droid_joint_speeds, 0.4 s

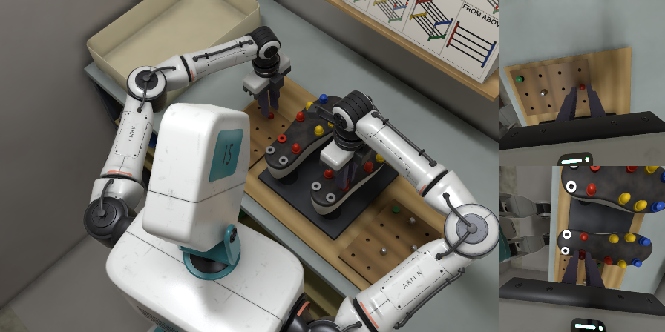R joints 114 28 -95 99 112 -93 -5, 425 -94 197, 0 0 -100, 97 -24 0, 16. L joints 98 25 -106 60 103 -83 -71, 598 211 64, 0 0 -100, 97 -24 0, 25. Torso joints 293. Base. Camera -190 -328 1344, 40 33 -85, 52 -85 -8

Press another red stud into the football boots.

[-0.01, 0.01, -0.06, 0.05, -0.02, 0.08, 0.01, 1.00, -0.06, 0.00, -0.01, 0.00, -0.03, 0.05, 0.00, 0.81, 0.003, 0.000, 0.000, 0.000]
